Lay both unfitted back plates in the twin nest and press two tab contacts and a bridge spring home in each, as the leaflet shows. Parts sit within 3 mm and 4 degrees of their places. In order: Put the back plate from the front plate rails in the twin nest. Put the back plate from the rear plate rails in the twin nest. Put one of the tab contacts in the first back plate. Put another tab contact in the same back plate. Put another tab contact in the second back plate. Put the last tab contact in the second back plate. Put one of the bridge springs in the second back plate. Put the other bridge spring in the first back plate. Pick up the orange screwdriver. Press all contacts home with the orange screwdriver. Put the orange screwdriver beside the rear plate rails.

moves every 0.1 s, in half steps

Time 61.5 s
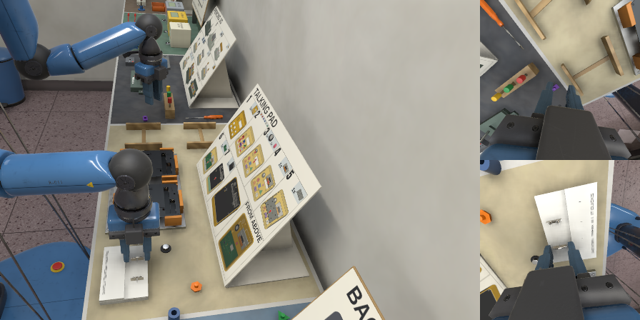C535 R465662381500600500402500480031e385609383 L449643520503600501445503416028e375608493

hold
hold
hold
hold
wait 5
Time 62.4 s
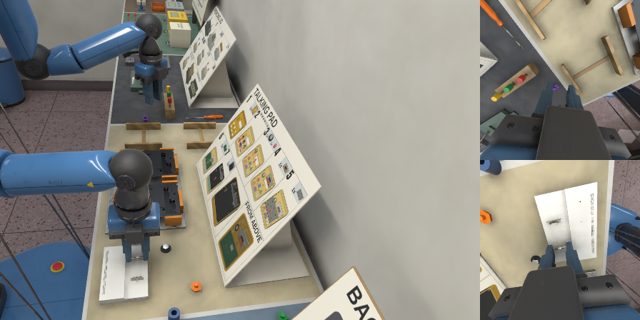C535 R465662381500600500402500480024e385609383 L449643520503600501445503416028e375608493

R500484500
R499468503
R501456515
R502452533
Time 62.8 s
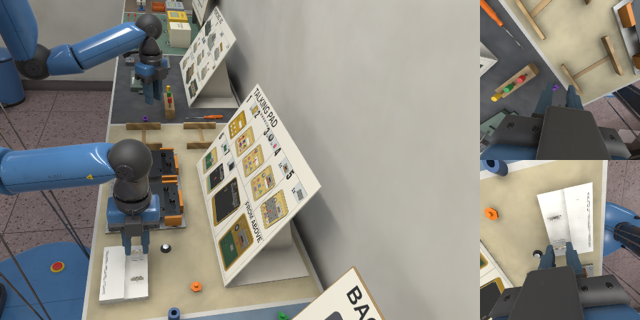C535 R465656382500600500402500480024e386609383 L449643520503600501445503416028e375608493

R506468564499500498500
R507490591
R508500604
R507500607504500499500
